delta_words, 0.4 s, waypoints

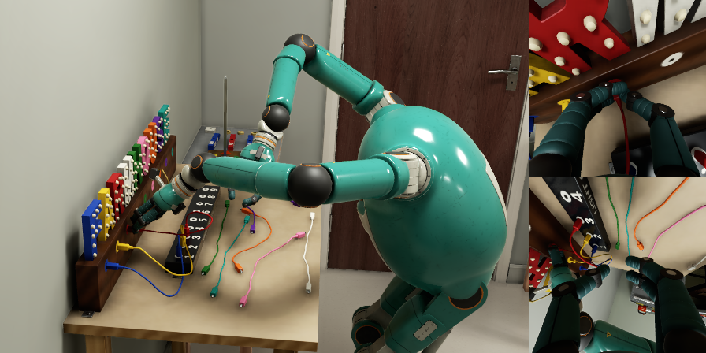R -41 753 1653, -38 71 -59, 92 33 -19, 22, tips 0 -20 146, 12 19 147, -12 19 147. L -288 798 1577, -72 69 6, 38 32 87, 0, tips 0 9 145, 12 4 142, -12 -12 146. Base. Camera 1744, 1 39 92, 100 -3 0

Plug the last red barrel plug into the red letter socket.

R right 0t500501500i500500500m500500500 L near 2 tipaway 0 open 4t500505500i500495500m500495501 B500500500
